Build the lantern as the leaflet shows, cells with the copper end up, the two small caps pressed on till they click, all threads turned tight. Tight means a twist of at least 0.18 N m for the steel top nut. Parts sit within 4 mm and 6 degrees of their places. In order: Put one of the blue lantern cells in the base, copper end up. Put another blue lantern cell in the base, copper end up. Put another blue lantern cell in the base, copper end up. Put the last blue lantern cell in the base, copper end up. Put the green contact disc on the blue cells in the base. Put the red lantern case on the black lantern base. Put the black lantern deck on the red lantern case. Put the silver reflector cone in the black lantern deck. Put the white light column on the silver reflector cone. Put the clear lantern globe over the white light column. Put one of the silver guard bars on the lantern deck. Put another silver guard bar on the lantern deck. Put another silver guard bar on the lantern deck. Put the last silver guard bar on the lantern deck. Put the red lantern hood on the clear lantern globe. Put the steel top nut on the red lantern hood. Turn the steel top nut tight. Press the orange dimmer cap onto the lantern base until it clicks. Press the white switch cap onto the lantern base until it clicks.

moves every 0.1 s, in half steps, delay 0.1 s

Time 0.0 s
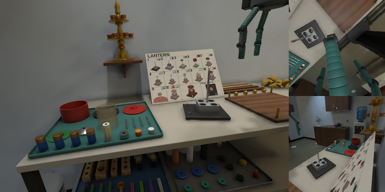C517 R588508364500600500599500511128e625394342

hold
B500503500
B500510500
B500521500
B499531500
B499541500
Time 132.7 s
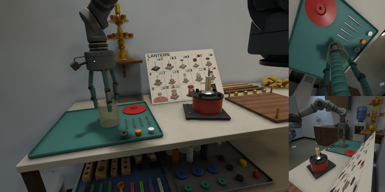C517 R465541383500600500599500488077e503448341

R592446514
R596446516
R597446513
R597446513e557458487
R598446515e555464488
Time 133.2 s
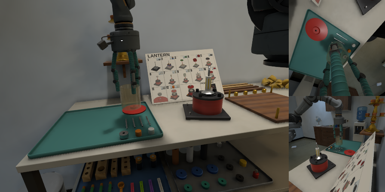C517 R487528386499600501599501488077e519433338

R596444516499500498500
R596446516
R596446516
R596446516
R596444516
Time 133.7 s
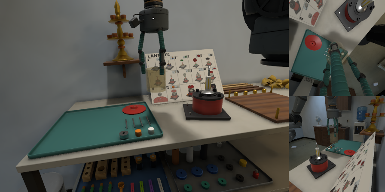C517 R513513391499600501599501488077e533423335

R596446516
R597446517
R597446517
R596444516
R595448517
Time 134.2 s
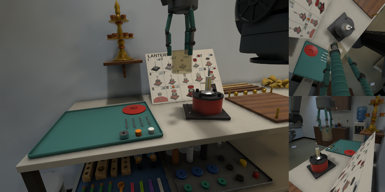C517 R539498395499600500599501488077e546418336

R592460516
R586478515
R567512512
R547544508
R525578504
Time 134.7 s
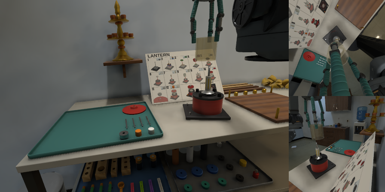C517 R561494399499600500599501488077e554418340

R509598503
R503600500
R500590500
R498566501
R497540500e497518507
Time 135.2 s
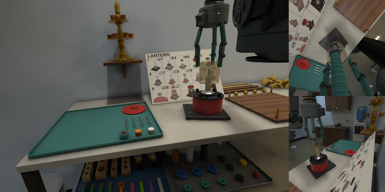C517 R564518399500600499599500488077e554423345

R499518498
hold
hold
hold
R498508501
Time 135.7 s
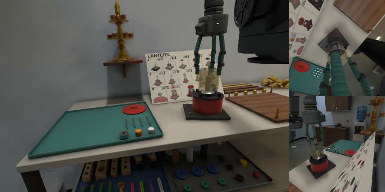C517 R564522399500600500599500488077e554424345

R497518500
R499522498
R500518500
R500512500
R500510500
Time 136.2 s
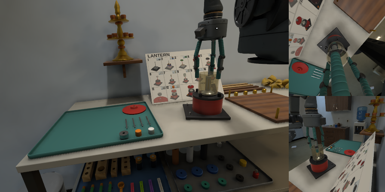C517 R563526399500600500599500488077e554426346

hold
hold
hold
R500502500500500500510
R500502500500500500509
hold
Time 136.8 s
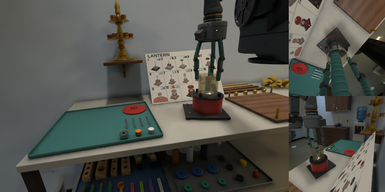C517 R563527399500600500599500488082e554426347

hold
hold
hold
R500486500
R500470500
R500444500
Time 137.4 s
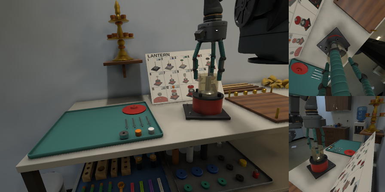C517 R563525399500600500599500488086e554425346

R500422500
R497410500500498500500
R493410497500492500460
R484430499498484501460
R476458497498476501460
